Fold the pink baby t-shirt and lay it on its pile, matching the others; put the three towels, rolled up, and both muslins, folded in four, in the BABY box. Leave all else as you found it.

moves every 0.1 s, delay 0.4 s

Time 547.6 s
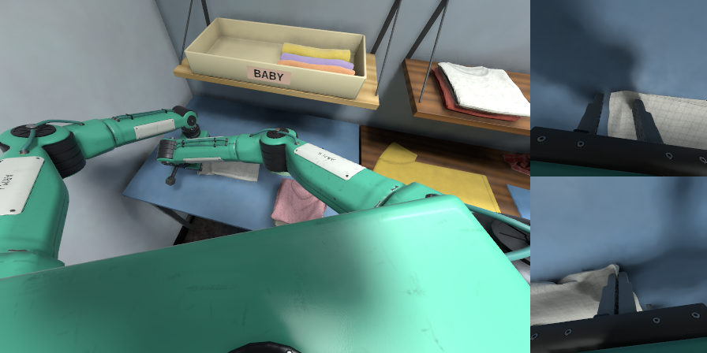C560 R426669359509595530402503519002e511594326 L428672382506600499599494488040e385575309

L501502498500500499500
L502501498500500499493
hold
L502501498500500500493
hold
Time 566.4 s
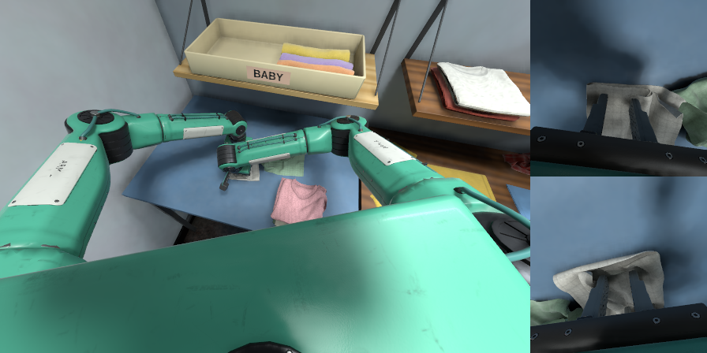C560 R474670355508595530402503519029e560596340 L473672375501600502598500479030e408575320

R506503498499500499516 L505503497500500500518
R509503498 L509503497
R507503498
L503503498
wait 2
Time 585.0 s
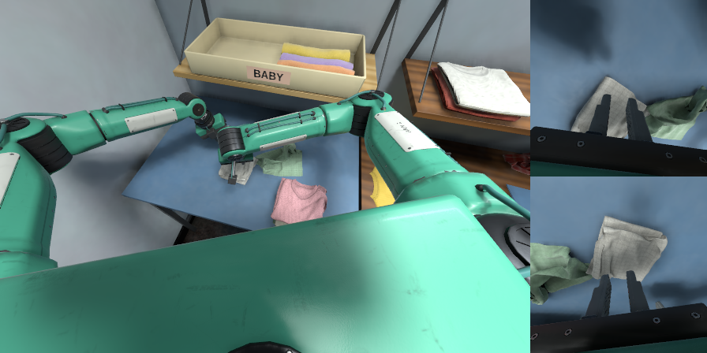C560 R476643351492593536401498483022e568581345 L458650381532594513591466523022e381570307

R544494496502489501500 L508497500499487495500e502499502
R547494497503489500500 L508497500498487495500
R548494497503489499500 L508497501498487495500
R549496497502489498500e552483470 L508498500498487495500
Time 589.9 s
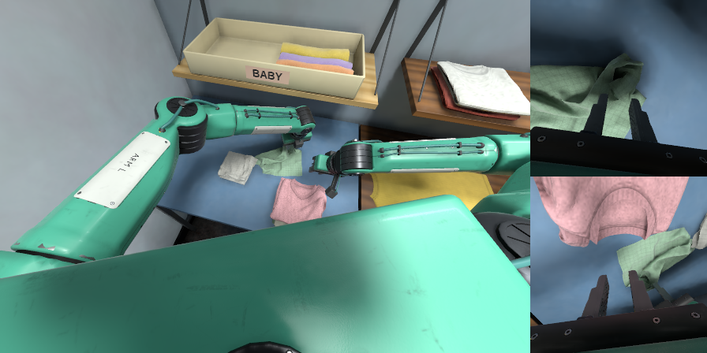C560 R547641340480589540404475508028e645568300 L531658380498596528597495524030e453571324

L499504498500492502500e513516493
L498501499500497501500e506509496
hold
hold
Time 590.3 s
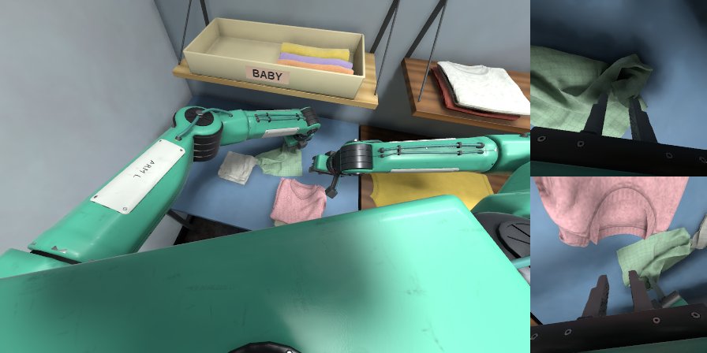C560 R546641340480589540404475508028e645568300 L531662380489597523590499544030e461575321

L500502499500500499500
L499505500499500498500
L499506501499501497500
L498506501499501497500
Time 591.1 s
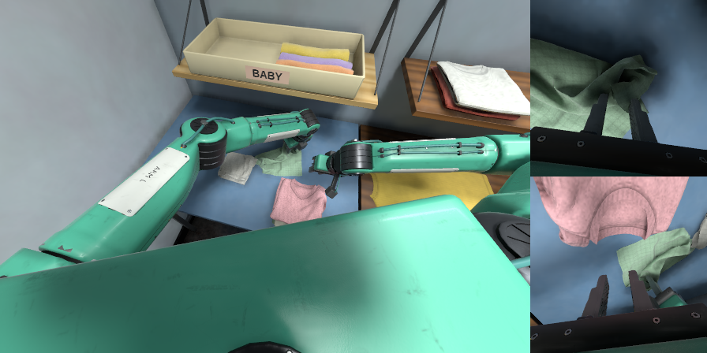C560 R546641340480589540404475508028e645568300 L531665381490597521588499548030e463581319

L499499499
hold
hold
L499499498500500500493
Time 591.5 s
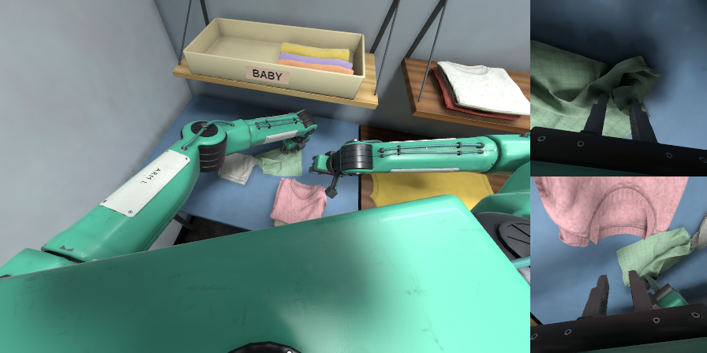C560 R546641340480589540404475508028e645568300 L531668381492598520587497548030e463583319

hold
L499498499500500500493
hold
L499499499500500500493
L499499498
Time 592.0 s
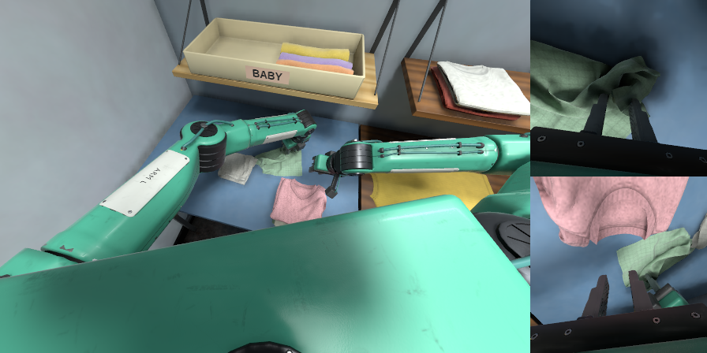C560 R546641340480589540404475508028e645568300 L531668381493598520587497548024e463583319

L500499498500500500497
hold
L499499499500500500497
hold
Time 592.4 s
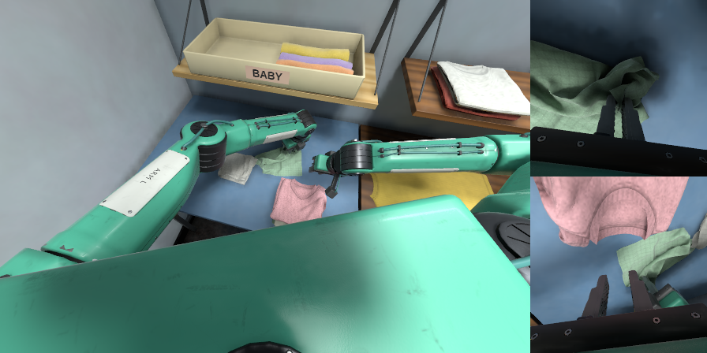C560 R546641340480589540404475508028e645568300 L531668382493598520587497548010e463583319

hold
L499498498
hold
L499498499500500500504
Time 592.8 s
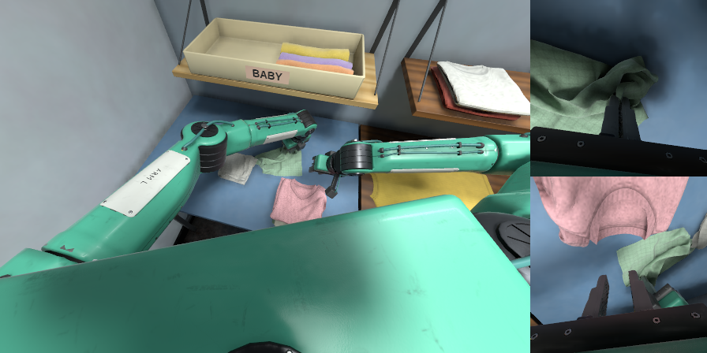C560 R546641340480589540404475508028e645568300 L531668382492598520587497548002e463583319

hold
L500499498
hold
hold
hold
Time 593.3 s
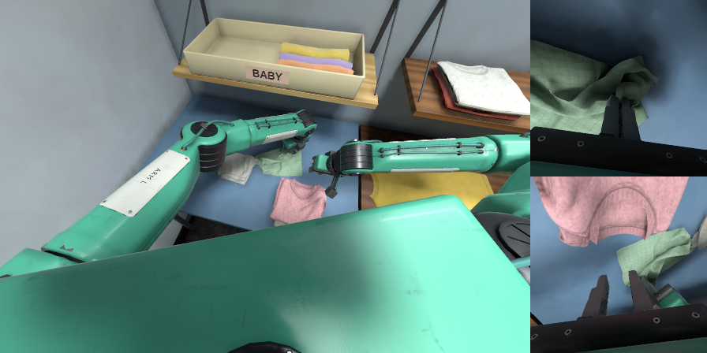C560 R546641340480589540404475508028e645568300 L531668381492598520587497548002e463583319

hold
hold
hold
L498498498
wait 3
R498500502499500499500 L497494499502496495500
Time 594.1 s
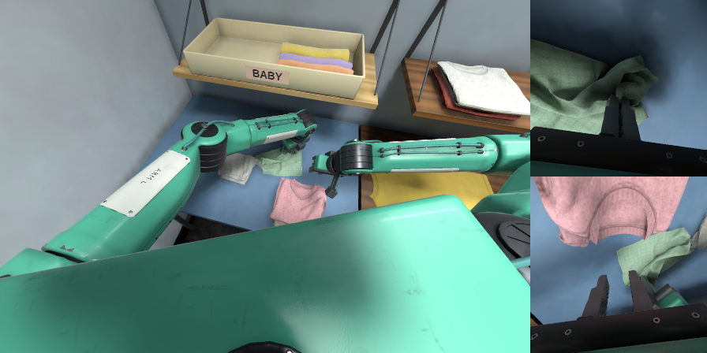C560 R546641340480589540404475508028e645568300 L531668381492598519587497548002e463583319

R498501504497500497500 L495489498503492490500
R496502506497500496500e493499513 L492488498502490488500
R496503506497501497500e492498513 L492488498501490489500
R498503505497501497500 L493489499501490490500
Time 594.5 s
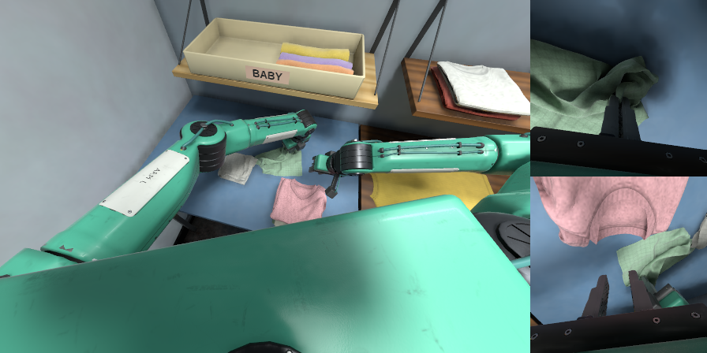C560 R546641340480589540404475508028e645568300 L531667381492598519587497548002e463583319

R498503505497500497500 L494490499501489491500
R497504505497500497500 L494491499500489492500
R497504505497500497500 L493491499500488492500e483498501
R497505505497500498500 L493492499500488492500
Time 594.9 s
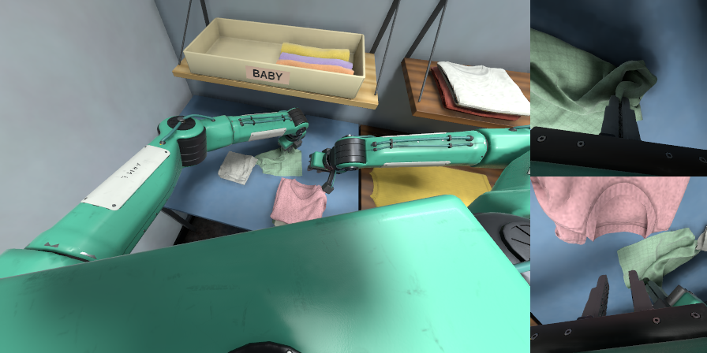C560 R546642342484592536403479510028e642568305 L528663381504597522578483560002e450581322

R497505505497500498500 L492492499499488492500
R497505505497500497500 L493492499499488492500
R497505505497500497500 L492493500499487492500
R496506504497500498500 L492493500499487492500
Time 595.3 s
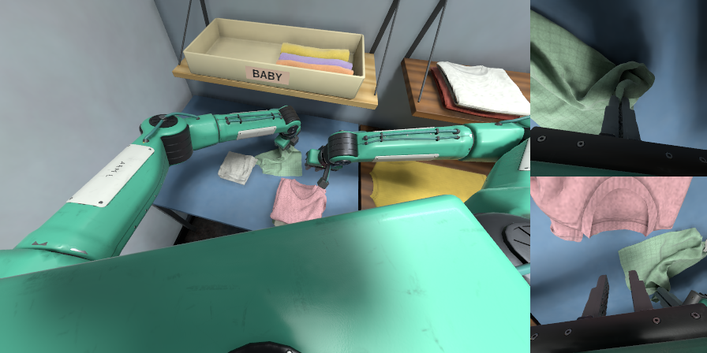C560 R545645345488594532402484511028e638568309 L526660381513596525564473572002e440581323

R496507505498500498500 L492493499498487492500
R496507504497500498500 L492493499498487493500
R497507505497500498500 L492493500498487493500
R497507505498500498500 L492494501498486493500e489502498
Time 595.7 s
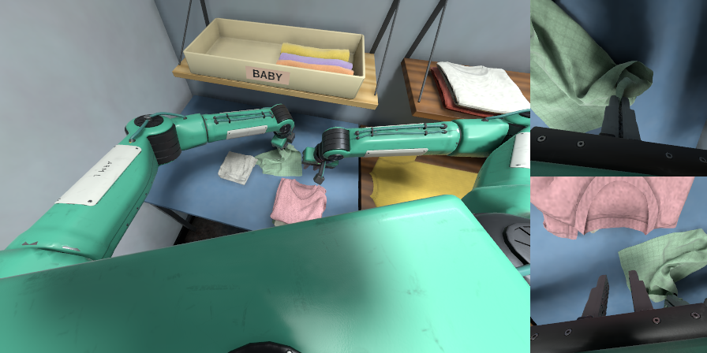C560 R544647348492596527401488511028e635569313 L523657381519594526545468583002e432581323

R496508504497500498500 L492494501497486492500e489502498
R496508504497500498500 L491494500496486493500
R496509505497500498500 L491495500496485493500
R497509505498500498500 L491496500496485493500
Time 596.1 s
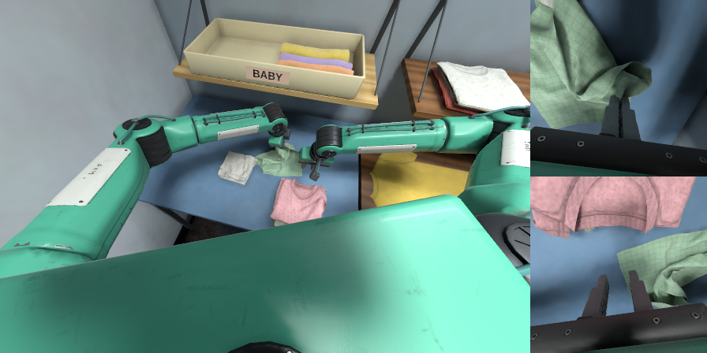C560 R542651351494597523401491512028e632571317 L519654381524593528524466591002e426583322

R496509504498499499500 L492496500496485493500
R496510504497499499500 L491497501496484494500
R496510504497500499500 L491497501496485495500
R497505502 L494498500498491497500
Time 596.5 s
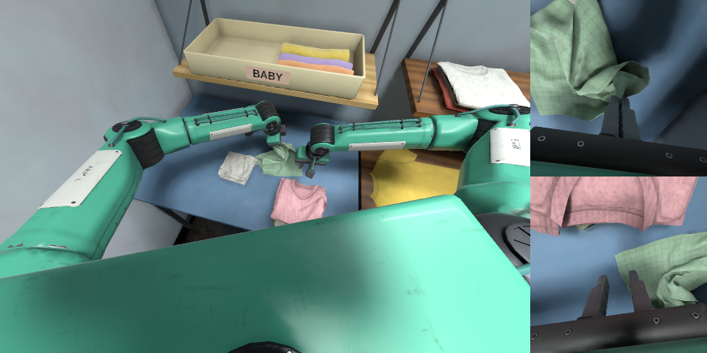C560 R541655353497598518401495512028e628573320 L516652382528592529500470595002e421584321

hold
hold
hold
R499499499
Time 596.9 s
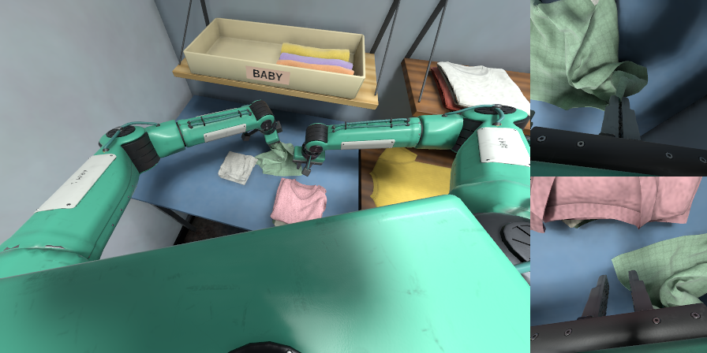C560 R540660355499599514401497512028e624575323 L513651383529591530475477594002e417586319

R498499499
R498499499
R498499499
hold
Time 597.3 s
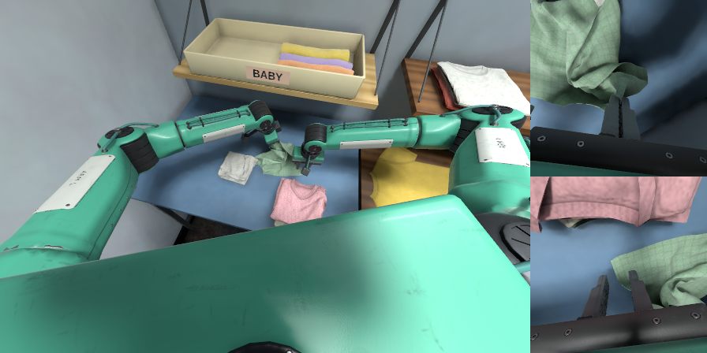C560 R540660356499599514401497512028e624575323 L512651383529591530472478593002e417587319

hold
hold
R501508500500495500500e496499503
R502517502500490500500e496503502
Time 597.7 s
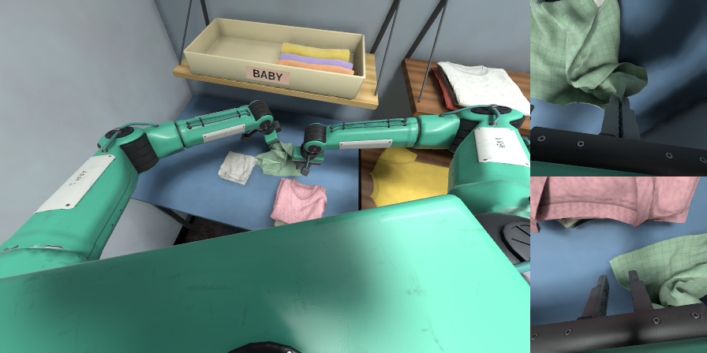C560 R539660356499599514401497512028e624575323 L512651383529591530472478593002e417587319

R501518503500490500500e497506501
R501515501500493500500e496507501
R500512500e497505501
R499509499
R500506499
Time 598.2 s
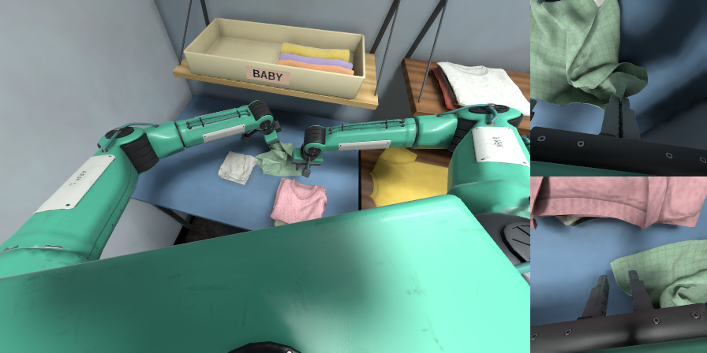C560 R540664356498599514400497505028e623576324 L512651383529591530472478593002e417587319

R500504499
hold
hold
R500503499500500499493
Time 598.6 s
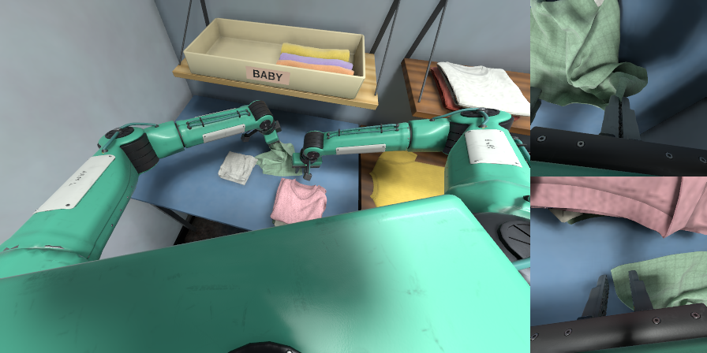C560 R540670357497599514400497498028e622578324 L512651383529591530472478593002e417587319

hold
hold
R501503498500500500493
hold
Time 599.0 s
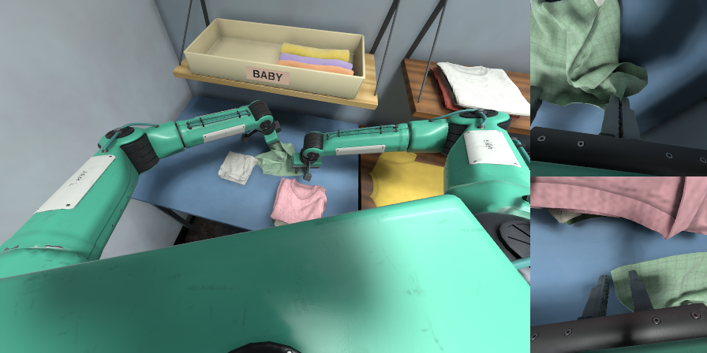C560 R540671357497599514400497498028e622578324 L512651383529591530472478593002e417587319

R501503498500500499495
hold
R501503498500500499497
hold
